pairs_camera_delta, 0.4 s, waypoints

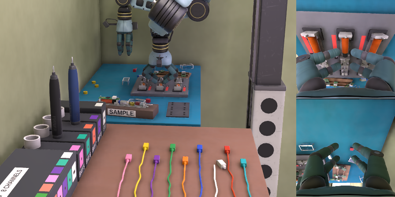R -97 -202 2081, 0 95 31, 9 -30 95, 31, tips 18 -24 131, 19 24 131, -19 24 131, -19 -23 131. L 46 -55 1852, 1 90 43, -100 -3 8, 20, tips 19 18 108, 19 -18 109, -19 -18 109, -19 18 109. Base. Camera 526, 0 -95 -30

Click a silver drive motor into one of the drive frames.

R: position x=+0 y=+0 z=+0 grip=-1 index index_x=+0 index_y=+0 index_z=+0 middle middle_x=+0 middle_y=+0 middle_z=-1 ring ring_x=+0 ring_y=+0 ring_z=+0 | L: position x=+0 y=-47 z=-15 rotation rx=-0.1 ry=+0.2 rz=-0.6 grip=+1 thumb thumb_x=+0 thumb_y=+0 thumb_z=+0 index index_x=+0 index_y=+1 index_z=-1 middle middle_x=+0 middle_y=+0 middle_z=+0 ring ring_x=+0 ring_y=+0 ring_z=+0 | base forward=+0 left=+0 turn_left=+0.0
